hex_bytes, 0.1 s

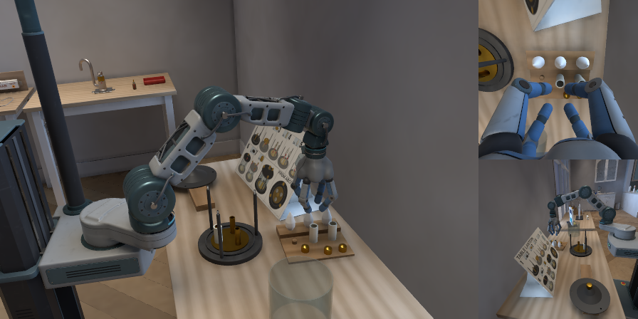R 188 640 1023, -1 100 0, 80 0 -60, 39, tips 0 -29 158, 29 0 157, 0 29 157, -29 0 157. Base. Camera 785, -2 43 90, 100 5 0

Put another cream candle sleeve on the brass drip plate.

80280F872800800800C05800800800800800800800800800800800800800800800
